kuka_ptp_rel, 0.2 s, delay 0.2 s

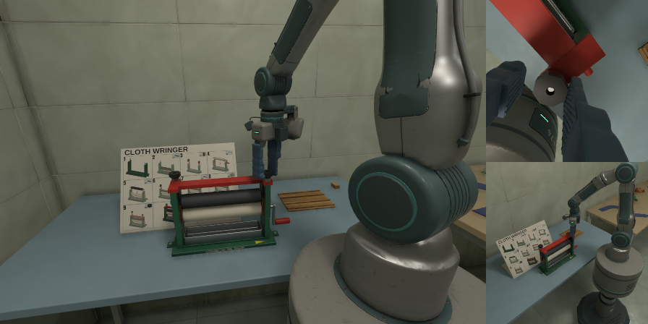R joints -33 4 132 0 45 166, 332 193 236, 0 0 -100, 72 -69 0, 42. Torso joints 197. Base. Camera -294 220 481, 94 8 -33, 8 -100 -2

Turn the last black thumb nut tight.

PTP_REL {A1 -0.58, A2 0.58, A3 -0.73, A4 0.32, A5 -0.22, A6 -22.75}
